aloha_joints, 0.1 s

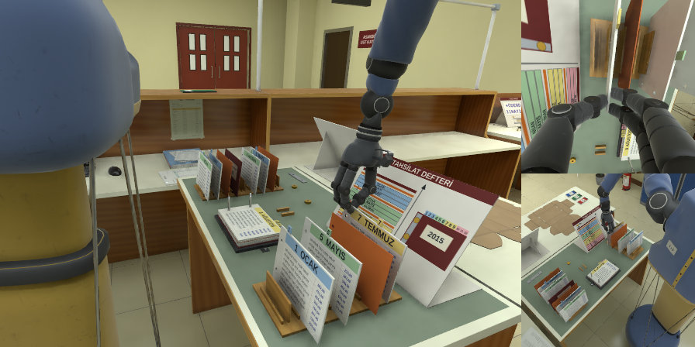R joints 55 123 -110 122 -41 1 -25, 81 -721 982, -3 13 -99, -28 95 14, 0, tips 0 -10 176, 15 11 177, -15 9 177. Torso joints 923. Base. Camera -664 -378 1333, 94 -12 -33, -12 -99 3
[0.957, 2.155, -1.911, 2.126, -0.707, 0.009, -0.430, 0.00, 0.000, -0.010, 0.176, 0.015, 0.011, 0.177, -0.015, 0.009, 0.177, 0.923, 0.000, 0.000, 0.000]

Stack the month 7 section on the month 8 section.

[0.941, 2.200, -1.796, 2.158, -0.797, 0.063, -0.392, 0.00, 0.000, 0.013, 0.164, 0.015, -0.007, 0.169, -0.015, -0.010, 0.168, 0.923, 0.000, 0.000, 0.000]
